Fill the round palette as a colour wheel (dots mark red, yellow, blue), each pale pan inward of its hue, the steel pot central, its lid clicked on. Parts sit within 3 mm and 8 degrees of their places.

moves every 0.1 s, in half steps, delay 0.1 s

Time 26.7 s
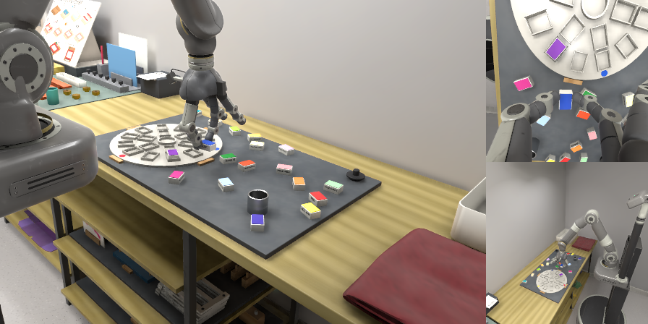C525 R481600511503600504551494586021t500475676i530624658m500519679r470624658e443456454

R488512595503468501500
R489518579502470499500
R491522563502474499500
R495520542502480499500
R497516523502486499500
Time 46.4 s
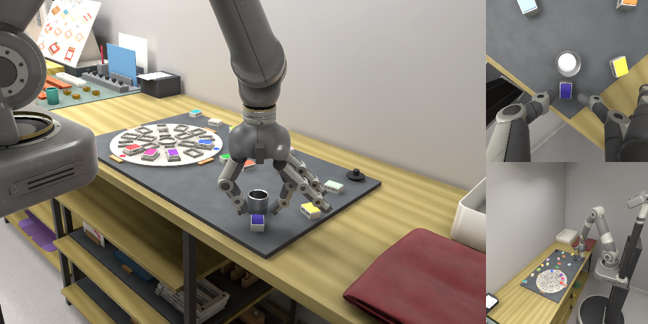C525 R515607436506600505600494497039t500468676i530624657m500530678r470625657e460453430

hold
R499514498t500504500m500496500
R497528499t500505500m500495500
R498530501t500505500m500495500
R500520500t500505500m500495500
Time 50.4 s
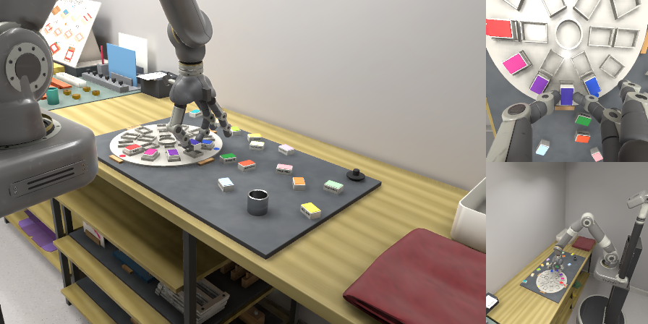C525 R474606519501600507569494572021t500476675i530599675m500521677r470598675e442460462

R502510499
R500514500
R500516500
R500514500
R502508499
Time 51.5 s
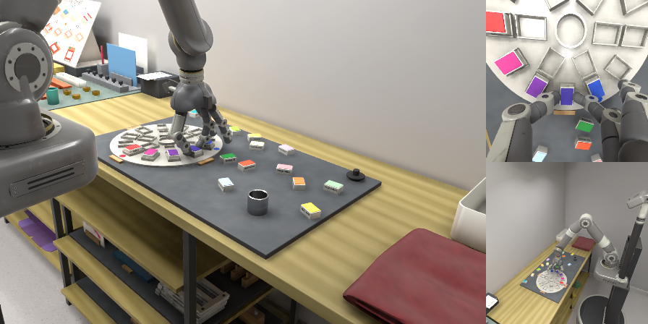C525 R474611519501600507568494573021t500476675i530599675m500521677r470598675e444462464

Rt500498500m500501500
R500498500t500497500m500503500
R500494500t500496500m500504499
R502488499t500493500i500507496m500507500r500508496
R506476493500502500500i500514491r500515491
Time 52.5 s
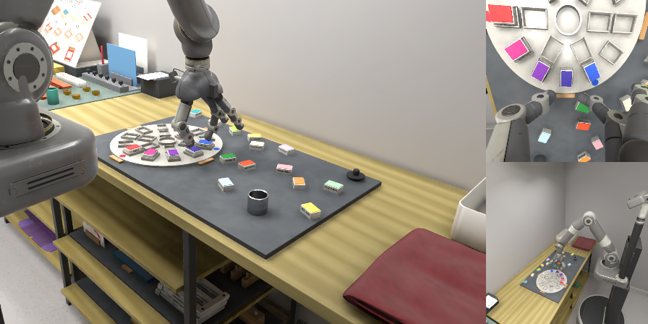C525 R482601511503600507572494569039t500468675i530620661m500529678r470620661e444456455

R569492430497510499500i500503497
R571498429497510499500
R572498426497510499500e522500481
R572498426497510499500
R571500429497510499500
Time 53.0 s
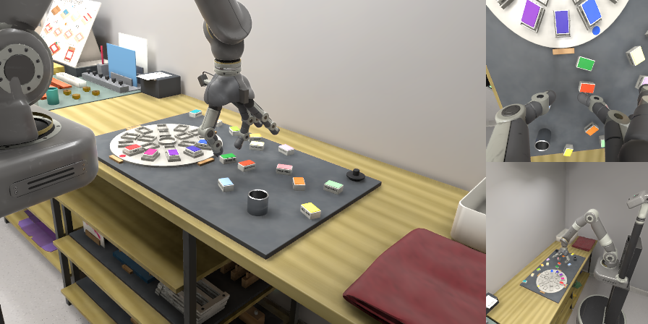C525 R502600491504600505578494562039t500468675i530624657m500530678r470624657e451455447

R571502429497510499500
R572500426497510497500
R572500426498510496500
R570502427499510498500
R571504429497510499500
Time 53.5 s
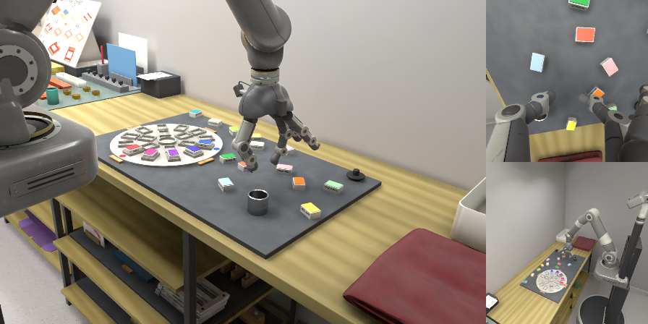C525 R522600471506600503584494554039t500468675i530625657m500530678r470624657e460457441

R568508432497512499500
R564512437497510499500
R554518445497510497500
R543524454498510496500
R527522473499506498500
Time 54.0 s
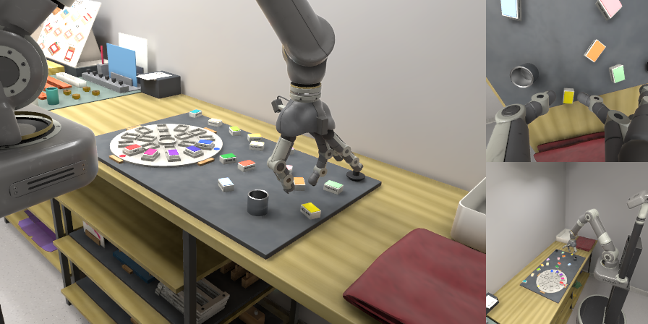C525 R540603453507600500589494546039t500468675i530625657m500530678r470624657e471462438

R517518484499504498500
R508510492
hold
hold
hold
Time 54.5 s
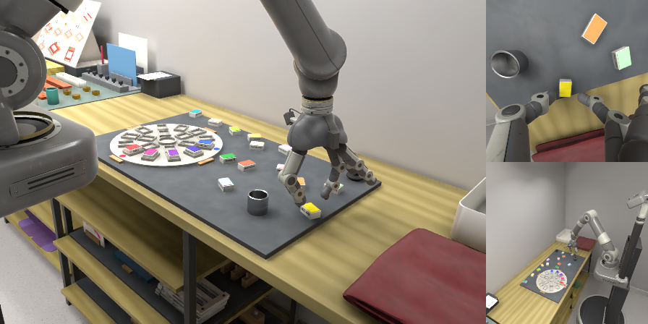C525 R543607450507600499590494543039t500468675i530625657m500530678r470624657e473464438

R498516501t500503500m500497500
R498530501t500506500m500494500
R498530501t500502500i500498502m500496499r500499501
R499520503t500502500i500500501m500498500r500500499
R498510501t500504501m500496501
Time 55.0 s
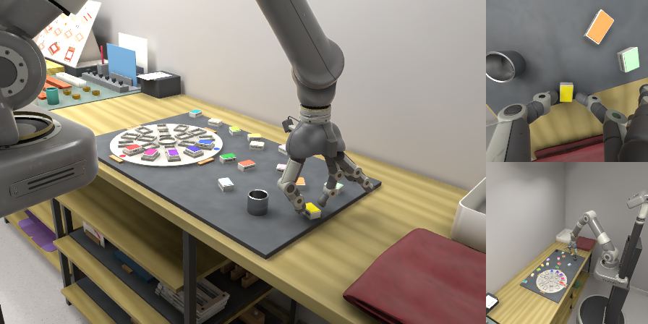C525 R543612450507600499590494543031t500471675i530624657m500525677r470624657e476467439

R500506500m500497501r500501499
Rt500504500m500496500
Rm500497499
R500498500t500506498i500499501m500491497r500496504
Rt500509497i500495504m500486495r500493506
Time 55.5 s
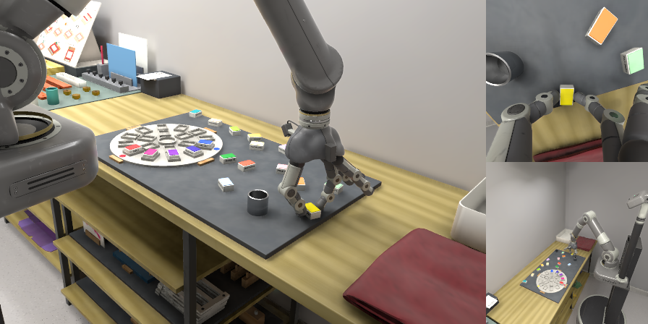C525 R543613450507600499590494543024t500475676i530623658m500522678r470625657e476468439

R500496500t500510497i500491507m500485495r500493506
R500486500i500491507r500492506
R498472501i500492506r500492506
R492462508i500492505r500492506
R485458520i500492505r500492505
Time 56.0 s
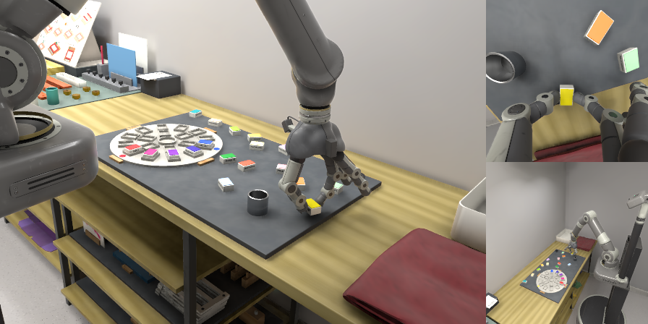C525 R542609450508600499590493543021t500476676i530612667m500520677r470614666e473464439

R472464535498502501500i500492505r500492505
R458470549i500492505r500492505
R446478566500504500500i500493504r500492505
R439486575
R435492579501502502500
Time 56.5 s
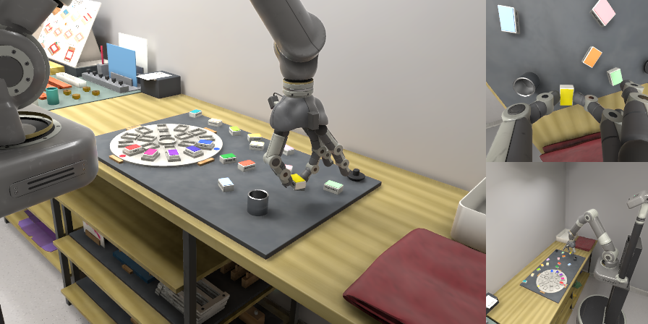C525 R531600464508600499591493541021t500476676i530601674m500520677r470602673e461459444

R433496580499502503500i500497501r500498501
R431498581498504501500
R432500583500504500500
R432500583i500497501r500499500
R431500581501502502500
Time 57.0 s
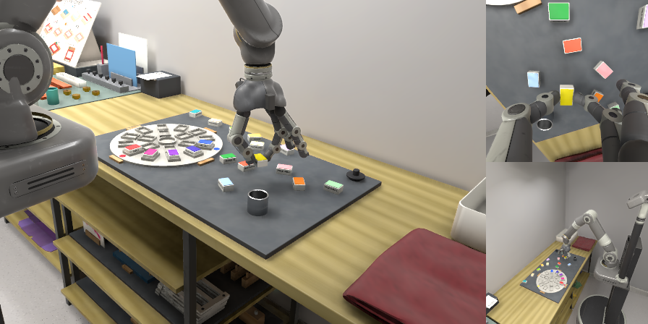C525 R512600487507600498592494539021t500476676i530597675m500520677r470599675e449458454

R432500583501504502500r500498500
R432500583r500497501
R433500580502502499500
R433500580502502499500
R432500583501502502500
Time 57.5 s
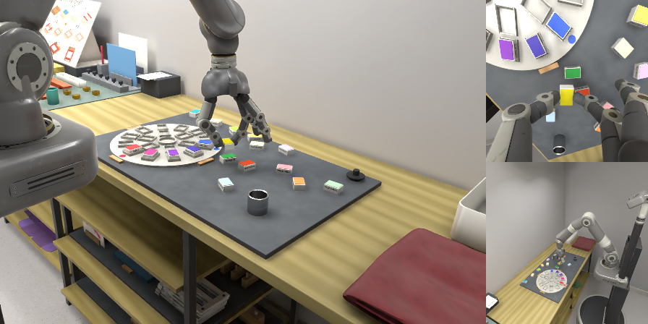C525 R493600510507600499593494536021t500476676i530595676m500520677r470596676e439460463

R432500583501504502500
R433500580
R431500581500502500500
R432498583500502500500
R432500583502502499500
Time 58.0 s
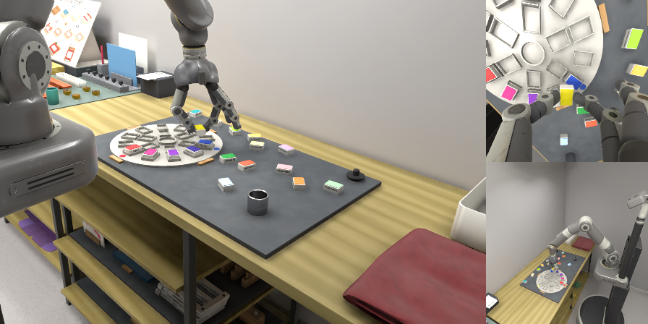C525 R473600533507600498594494533021t500476676i530595676m500520677r470595676e429465473

R433502580502504499500
R433502580
R436506577501502502500
R440512573501502502500
R449518562502502499500
